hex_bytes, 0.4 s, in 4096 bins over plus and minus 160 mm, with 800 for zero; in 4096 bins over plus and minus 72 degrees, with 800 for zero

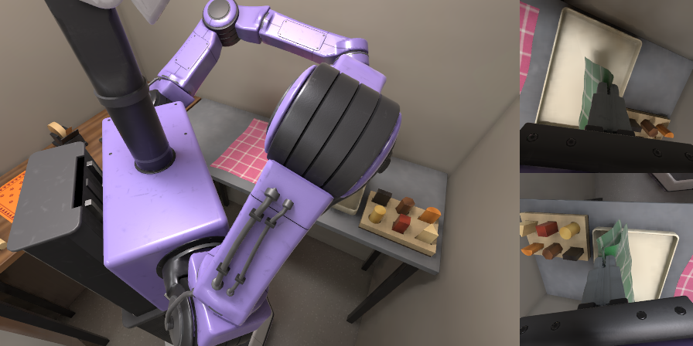R 207 480 447, 21 98 -7, -93 22 28, 2. L 262 480 628, 27 95 16, 92 -20 -33, 2. Base. Camera 693, -2 76 65, 100 2 0

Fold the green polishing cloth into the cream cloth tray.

64560A88286683D8C8EFB996B0D93775883C8DDF4D800800800
